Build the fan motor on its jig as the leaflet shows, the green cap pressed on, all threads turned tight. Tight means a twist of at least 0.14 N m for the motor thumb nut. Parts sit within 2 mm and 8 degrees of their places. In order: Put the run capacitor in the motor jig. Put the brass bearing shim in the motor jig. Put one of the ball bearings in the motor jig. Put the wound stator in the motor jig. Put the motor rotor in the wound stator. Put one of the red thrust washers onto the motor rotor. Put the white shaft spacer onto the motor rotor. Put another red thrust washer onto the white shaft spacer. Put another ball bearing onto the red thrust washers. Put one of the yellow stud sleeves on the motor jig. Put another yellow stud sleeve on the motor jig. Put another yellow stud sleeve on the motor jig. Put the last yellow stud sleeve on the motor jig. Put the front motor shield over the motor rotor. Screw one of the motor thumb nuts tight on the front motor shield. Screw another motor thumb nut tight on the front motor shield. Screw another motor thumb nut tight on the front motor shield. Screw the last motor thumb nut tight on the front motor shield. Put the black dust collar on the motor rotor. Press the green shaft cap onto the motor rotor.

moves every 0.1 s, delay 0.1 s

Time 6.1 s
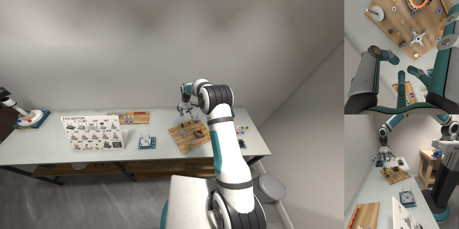C550 R526692416500600500406500466027t500478632i613463629m513517633r487517633l387463629e539575330

hold
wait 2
R499507498
R497518497
R497532498
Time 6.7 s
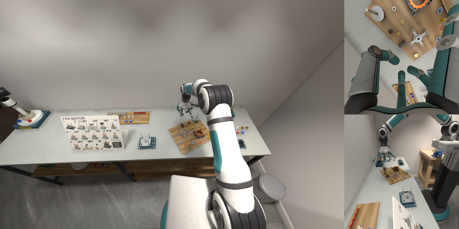C550 R525693416500600500406500466027t500478632i613463629m513517633r487517633l387464629e539576330

R499542499
R500548498
R500548498
R500543498
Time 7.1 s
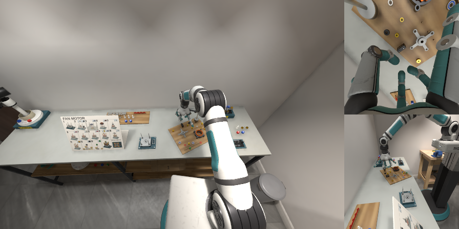C550 R524711415501600499406500466027t500478632i613463629m513517633r487517633l387464629e538586335

R501535499
R501524499
R501515498
R501506499
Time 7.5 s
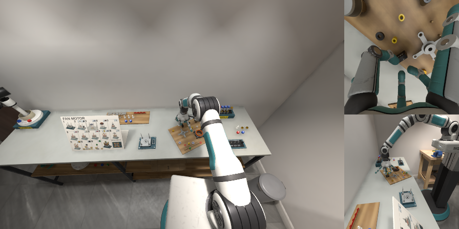C550 R524727415501600499406500466027t500478632i613463629m513517633r487517633l387464629e537597339

hold
R501499499
hold
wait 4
R500507499
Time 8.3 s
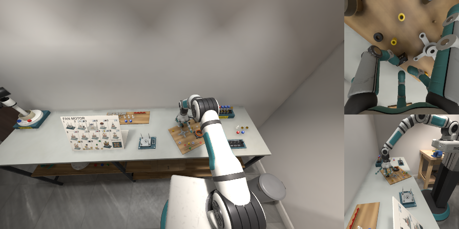C550 R524729415501600500406500466027t500478632i613463629m513517633r487517633l387464629e537598339

R499515499500499501500
R499514499
R500508500
R501503499
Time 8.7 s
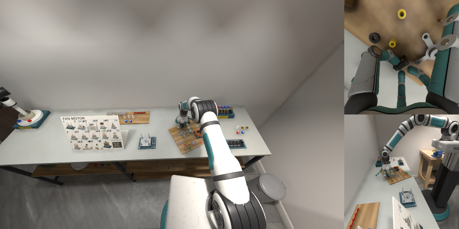C550 R524734415500600500406500466027t500478632i613463629m513517633r487517633l387464629e537603340

hold
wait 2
Rt500501500m499499500r501499500
R500500499t500505500m497496500r503496500
hold
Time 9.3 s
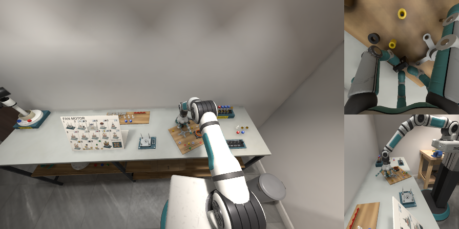C550 R524735415500600500406500466026t500479632i613463629m512517633r488517633l387464629e537603340

Rt500504500m497496500r503496500
Rt500504500m497496500r503496500
Rt500504500m497496500r503496500
Rt500502500m497496500r503496500
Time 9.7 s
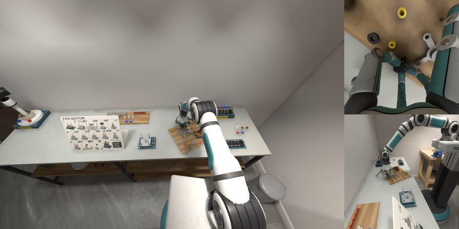C550 R524735415500600500406500466015t500484633i613463629m509512633r491512633l387464629e537604340

Rt500502498m499498498r501498498
R501498499t500507494i497501503m496494494r504494494l503501503
R501496499t500512490i494502505m494491490r506491490l506502505
R500489498t500512490i493503506m494490490r507490490l508502506
R497484496500502500500t500512491i494502505m494489491r506489491l507502505
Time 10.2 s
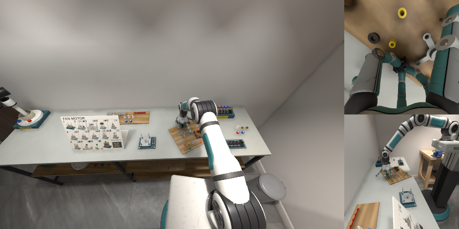C550 R524735415500600500406500466012t500485632i611464631m507512632r493512632l389464631e537603340

R487482490500514500500i494502505l506502505
R478485483500526500500i494502505l506502504
R474490481500533500500i494502504m495489491r505489491l506502504
R474495482500535500500i495502504l506502504
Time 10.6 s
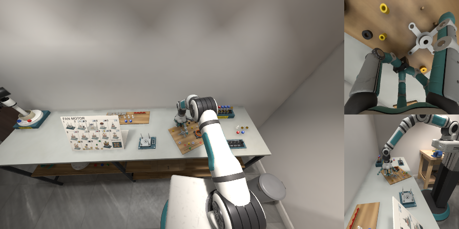C550 R517728410500600500400500491012t500485632i603467638m507511632r493512632l399467639e532594337

R477497483500536500500l507502504
R479497484500536500500i496501502l507502504
R480498484500536500500i499500500l506502503
R481498486500536500500l505502502
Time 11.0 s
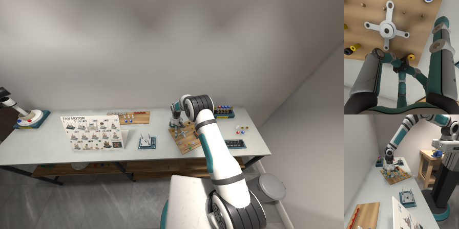C550 R508727404500600500407500538012t500485632i598468641m507511632r493512632l405469642e528591335

R481498487500536501500i498501501r504489491l504501502
R482498486500536501500i495502503
R482498486500536500500
R482497487500536500500
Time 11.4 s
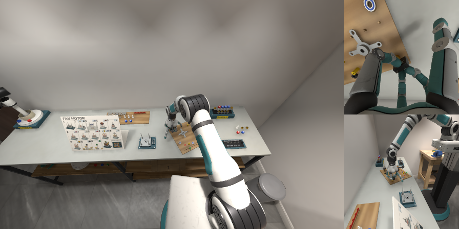C550 R499727398500600500440500580012t500485632i596469642m507511632r493511632l410471645e523589332

R483498487500536500500
R483498487500536500500
R482498487500536501500
R482498486500536501500i499500500m496488491r504488491
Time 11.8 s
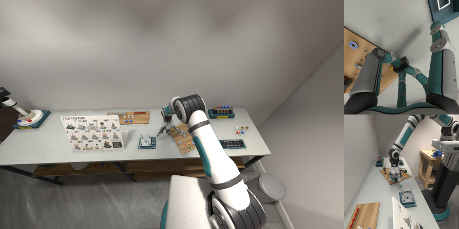C550 R491726393501600500491500600012t500485632i593470644m507511632r493511632l411471645e519588330

R483498486500536500500
R482497486500536500500
R481497486500536500500i498501501r503488491
R481498486500536500500
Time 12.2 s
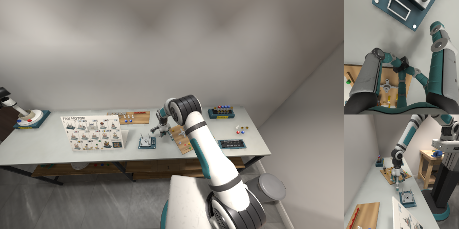C550 R483726388501600500543500590012t500485632i592470644m507511632r493511632l411471645e514586327

R480498485500536500500
R479497484500536500500
R477497483500536500500
R475498482501535501500
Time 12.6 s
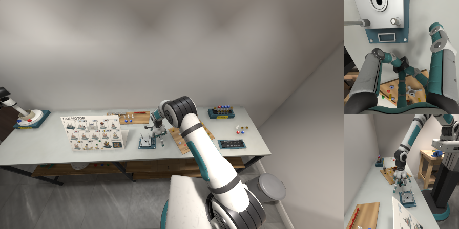C550 R474725381501600500584499555012t500485632i590471645m507511632r493511632l411471645e509586324

R475502481501532501500
R477507482500527500500i499500500m497487491
R485511489500516500500
R495512496500506500500
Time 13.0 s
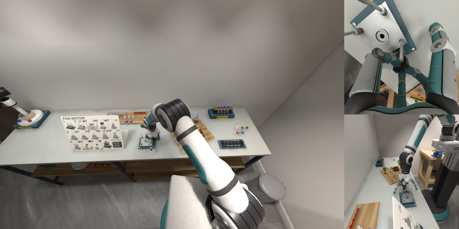C550 R463727374501600500599499510012t500485632i590471645m507511632r493511632l411471645e503586320

R501508498r502487492
hold
hold
hold
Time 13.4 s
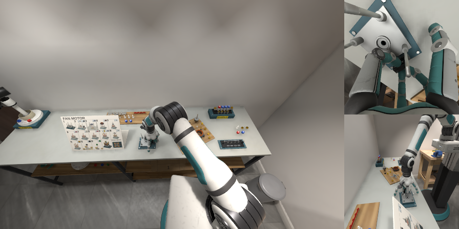C550 R462730373501600500600499505011t500485632i589471645m507511633r493511633l411471645e501589320

hold
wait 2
R503500499500501497500
R505501499500501494500t500513490m498487491r501487491
R503501499
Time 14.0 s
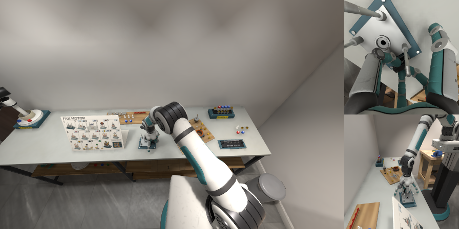C550 R462730373502600500600498504011t500485632i589471645m507511633r493511633l411471645e501590321

R501501499
hold
hold
hold
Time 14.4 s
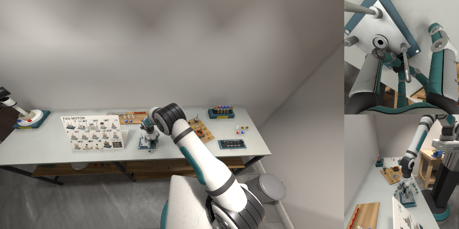C550 R463731373506600500600494504011t500485632i589471645m507511633r493511633l411471645e500591321

hold
hold
Rm499487491
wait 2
R501499499502501504500
R502499499505501509500
R503499499505500511500m500487491r500487492
R503500499504500510500
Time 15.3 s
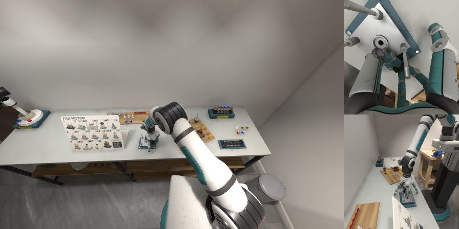C550 R463732373500600503600500503011t500485632i589471645m507511633r493511633l411471645e502589320

R502501499503500506500
R501502499
R501501498
R502500497
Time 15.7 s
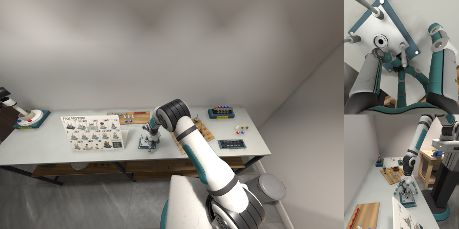C550 R463732373491599507600509503012t500485633i589471645m508511633r492511633l411471645e504586321

R504500497
R503500497
R502500498499500498500
R501501498498500496500
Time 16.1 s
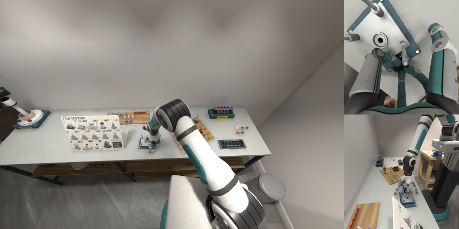C550 R463733373490599507600509503012t500485633i589471645m508511633r492511633l411471645e504586321

R500502499497500494500
R499502500496500492500
R499501500496500491500
R499499500497500492500
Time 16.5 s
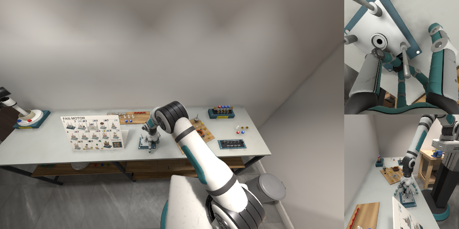C550 R463734373499600503600501503012t500485633i589471645m508510633r492511633l411471645e502590321

R499500500498500495500
hold
hold
R501499499500500500500
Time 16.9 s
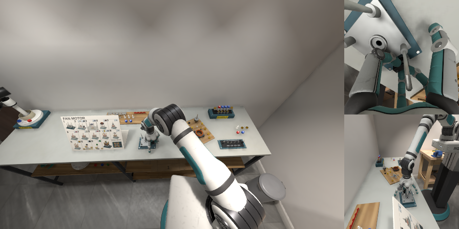C550 R463733373506600499600494504012t500485632i589471645m508511633r492511633l411471645e500593321

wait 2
Rm500487492r499487492
Rt500512491m499490493r500489493
Rt500505496m500495497r500495497
Rt500499500m501500500r500501500
hold
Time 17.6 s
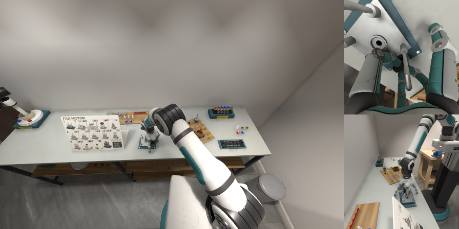C550 R463733373506600499600494504012t500485632i589471645m508511633r492511633l411471645e500593321

Rt500499500m501501500r499501500
Rt500498501m501501500
Rt500497501m501502500r498501500
Rr498501500
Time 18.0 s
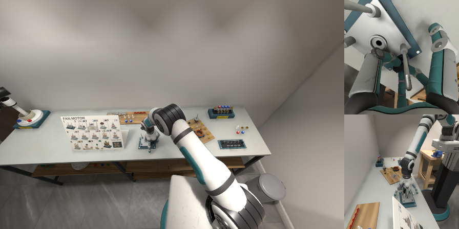C550 R463733373506600499600494504014t500484632i589471645m509512633r492512633l411471645e500593321

Rt500497501
Rt500497501
Rt500497501
Rt500497501
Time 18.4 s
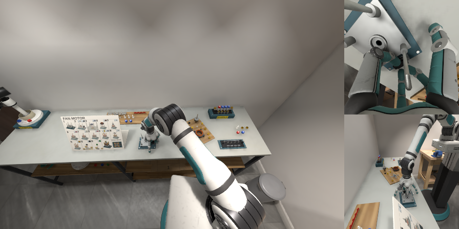C550 R463733373506600499600494504018t500482632i589471645m509513633r490513633l411471645e500592321

hold
R500498499t500496502m501501500r500501500
R500486499t500492502i508497496m504505500r497505500l492498496
R501470499t500488501i515495491m506507499r495508499l485495491
R508459503t500490500i516495491m507509500r493510500l482494488
R519457508500499500500t500492502i514495490m507510501r493510501l486496490
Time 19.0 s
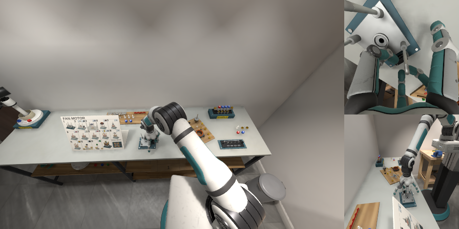C550 R463727373506600499600494504029t500474633i595469642m512517633r488516633l405469642e501588319

R532467515501494500500t500492506i510497492m507510505r493510505l490497492
R542480520502487500500t500491509m507510509r493510509l493498495
R547489523503482500500t500490511i506498495m507510512r493510512
R549493523503480500500t500490508m507510510r493510510l497499498
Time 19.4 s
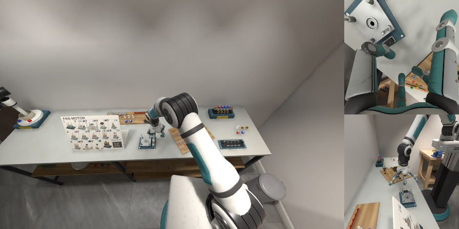C550 R475714379506600502599494513055t500463639i607465634m521528637r480528637l390464631e510576320

R549494523504478499500t500490504m506509505r493509505
R549494523504476498500t500489501m506509502r493509502
R548493523505474498500t500489500i503499497m507509500r493509500
R549494522505473498500t500488500m507510500r493509500
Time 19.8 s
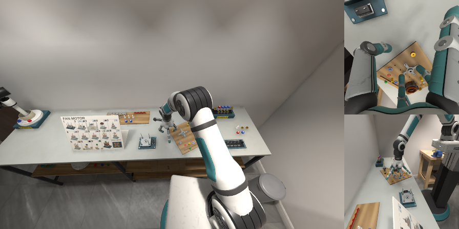C550 R496711390505600509589492545082t500450647i611464631m528539646r471540647l388464630e521572323

R549493523505472497500t500488500m507510500r493510500
R548493523505472496500t500488500m507510500r493510500
R548494523506472496500t500488500m507510500r493510500
R549494523506473496500t500490500m506508500r494508500
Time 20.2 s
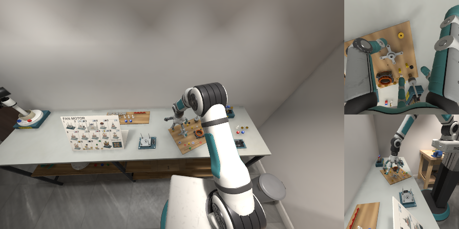C550 R516709401503598518563484576110t500436647i611464631m537551647r463551647l388464630e532570325

R549493522505475495500t500495500
R548493522505476494500
R548494523505478495500
R549494523504480495500m501501500
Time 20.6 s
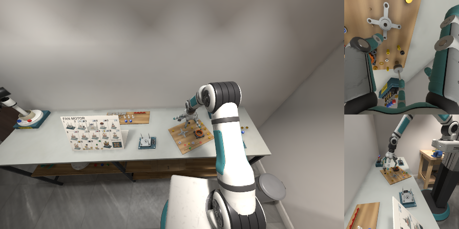C550 R537706412501597526528475592129t500427647i611464631m542558647r458558647l388464630e544570327

R549495523504484495500
R548497523503488496500
R543509520502493498500
R536524517
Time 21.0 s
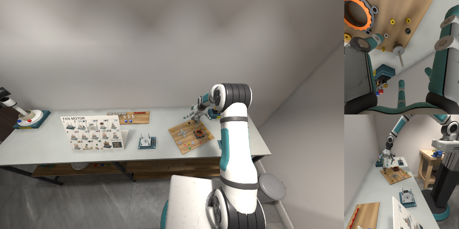C550 R558705423500595531503469595129t500427647i611464631m543559647r458558647l388464630e555574330

R523536510
R509540503
R501533499
R499521498
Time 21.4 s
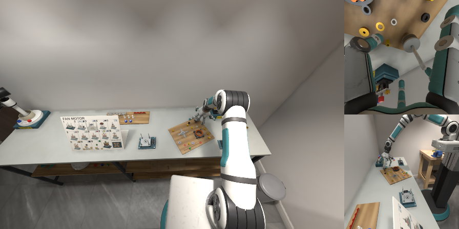C550 R568719428500595532501468595129t500427647i611464631m543559647r458559647l388464630e560587336

R500509499
R500503498
hold
hold
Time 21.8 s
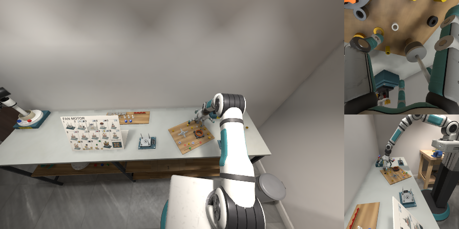C550 R568725428500595532501468595129t500427647i611464631m543559647r458559647l388464630e560591338

hold
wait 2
R501504498
R501510497
R500511497
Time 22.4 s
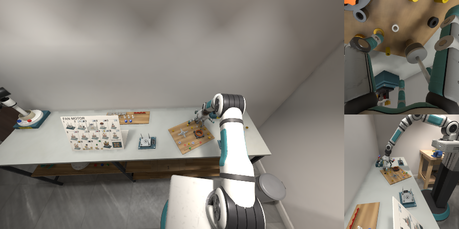C550 R568726428500595532501468595129t500427647i611464631m543559647r458559647l388464630e560592338

R500507499
R501502499
R501500499
hold
hold
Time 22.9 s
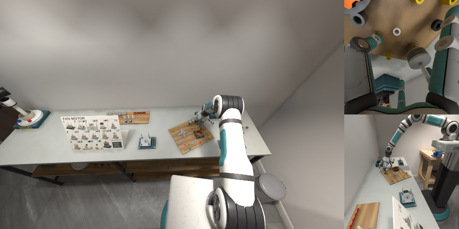C550 R568729427500595532501468595129t500427647i611464631m543559647r458559647l388464630e560594339

R505500502
R510500506
R512500508
R511499507
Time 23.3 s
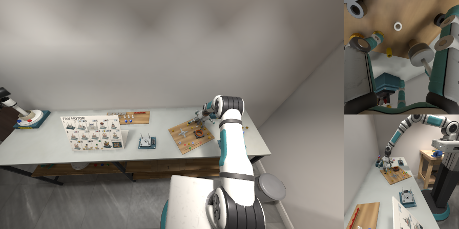C550 R570729429500595532501468595130t500427647i611464631m543559647r458559647l388464630e562596339

R509495506
R506491503
R503487501
R501487499
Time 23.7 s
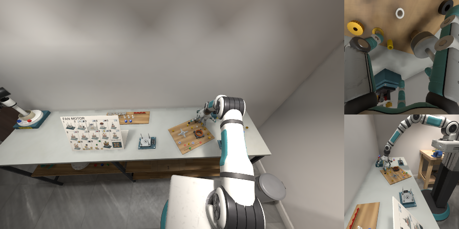C550 R573727431500595532501468595129t500427647i611464631m543559647r458559647l388464630e563597339

R500491499
hold
hold
hold
R501481498t500504500i501500499m498498500r502498500
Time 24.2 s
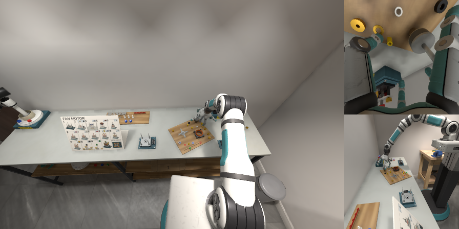C550 R573724432500595532501468595129t500427647i611464631m543559647r458559647l388464630e563594338

R501464497499498499500t500508500m496495500r504495500
R501460495498486496500t500510500m494492500r506492500
R500469493496474492500t500510500i502499498m494491500r506491500
R501476493495468490500m493491500r507491500
